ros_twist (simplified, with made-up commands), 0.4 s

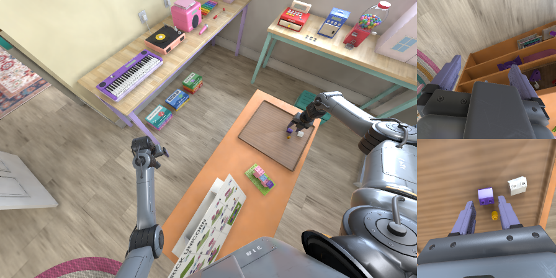R 394 -685 841, 5 -6 -100, -82 -57 0, 44. L 529 155 850, 0 0 -100, 0 -100 0, 94. Base. Camera 215 -23 1621, 37 -16 -91, -39 -92 0

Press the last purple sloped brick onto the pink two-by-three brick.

right_twist: {linear: {x: 0.003, y: -0.002, z: -0.039}, angular: {x: 0.00, y: 0.00, z: 0.00}}
right_gripper: {position: 0.044}
left_twist: {linear: {x: 0.000, y: 0.000, z: 0.000}, angular: {x: 0.00, y: 0.00, z: 0.00}}
left_gripper: {position: 0.094}
cmd_vel: {linear: {x: 0.000, y: 0.000}, angular: {z: 0.000}}
